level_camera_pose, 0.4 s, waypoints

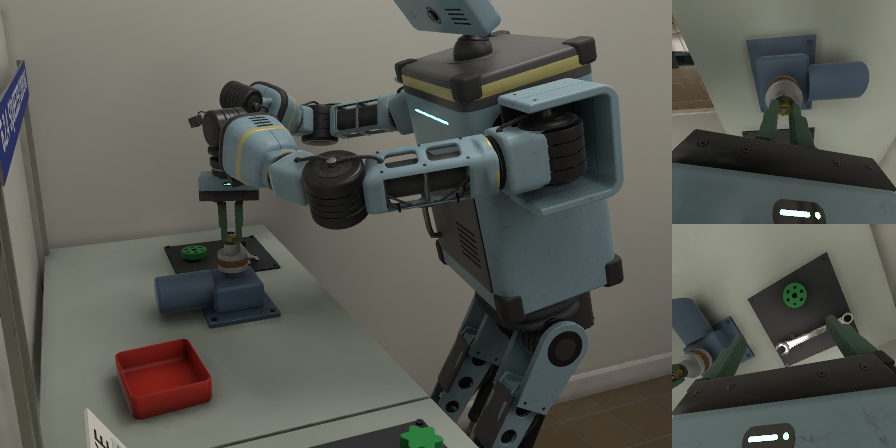R -269 388 1439, -31 95 -4, -12 1 99, 110. L -202 418 1219, -1 100 1, -100 -1 -8, 16. Base. Camera 570, 0 31 95, 100 0 0
R433597610469595496488501599110 L449605555499600501400499492016 B500500500

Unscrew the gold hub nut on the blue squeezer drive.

L449605555499600500400499492031
